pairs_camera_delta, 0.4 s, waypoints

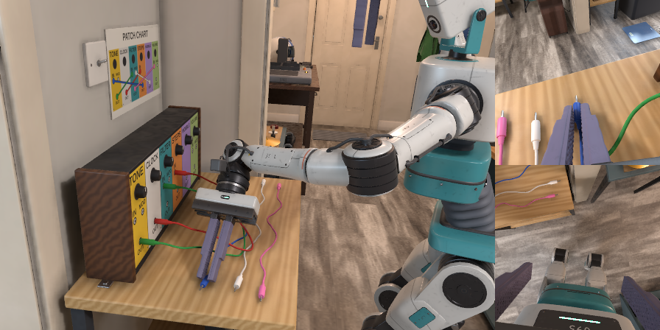R 316 -336 1132, -4 94 35, 47 -29 83, 128. L -77 210 804, -24 88 -41, -96 -14 26, 11. Camera 499, 4 -94 -35

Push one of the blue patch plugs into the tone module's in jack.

R: position x=+0 y=+0 z=+0 | L: position x=+0 y=-19 z=-7 rotation rx=-0.1 ry=+3.0 rz=+1.1 grip=-11
